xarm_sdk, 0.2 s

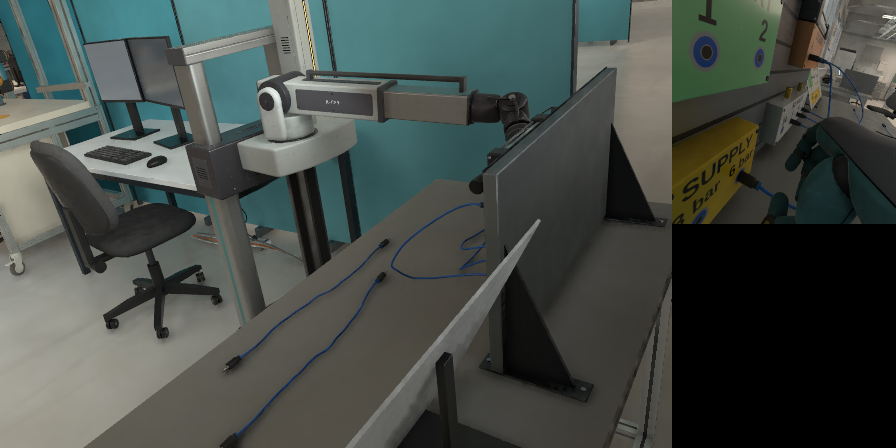R 859 39 90, 50 -11 -86, 21 -95 25, 10, tips 17 27 104, 18 69 105, 6 36 87, -9 31 78, -18 32 70. Base. Camera 1387 -1028 592, -69 59 -42, 69 70 -15
arm.set_servo_cartesian([859.2, 39.1, 89.8, 164.0, -26.8, 20.2])
arm.set_gripper_position(93)
arm.move_thumb(17.1, 27.3, 104.1)
arm.move_index(17.9, 68.6, 105.5)
arm.move_middle(6.1, 36.3, 86.6)
arm.move_ring(-8.6, 31.3, 78.3)
arm.move_little(-18.4, 32.3, 70.2)
base.move(0.0, 0.0, 0.0)

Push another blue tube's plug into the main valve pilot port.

arm.set_servo_cartesian([820.4, 15.1, 89.5, 165.6, -26.9, 28.0])
arm.move_thumb(16.9, 26.5, 103.9)
arm.move_index(17.9, 68.3, 105.5)
arm.move_middle(6.1, 36.4, 86.8)
arm.move_ring(-8.7, 31.4, 78.2)
arm.move_little(-17.8, 32.4, 70.0)
